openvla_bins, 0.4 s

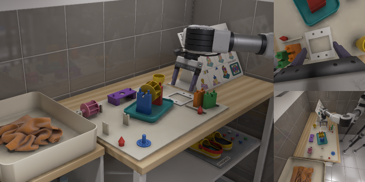R 200 -24 1427, -27 95 13, -70 -29 65, 89. Base. Camera 590, 2 -92 -38

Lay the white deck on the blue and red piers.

127 131 129 128 128 128 255 128 128 128
